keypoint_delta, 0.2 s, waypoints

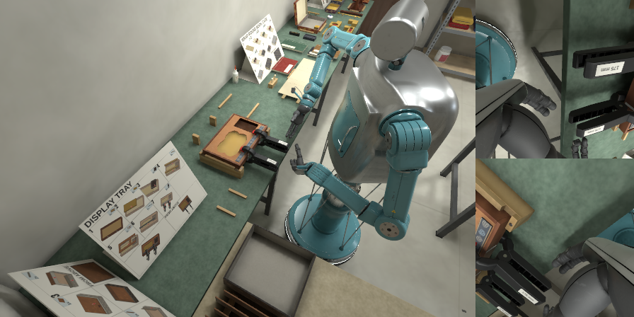R 263 897 952, -51 1 -86, -1 100 2, 90, tips 15 -6 124, 24 99 125, 6 99 125. L 262 903 788, -18 -2 98, 0 -100 -2, 90, tips 15 6 124, 21 -99 126, 4 -99 125. Base. Camera 1011, 0 76 65, 100 -1 0

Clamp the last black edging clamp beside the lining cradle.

R520466522500498500499498498t500500500i500500500m500500500 L513465481501499499502499500t500500500i500500500m500500500 B500500500
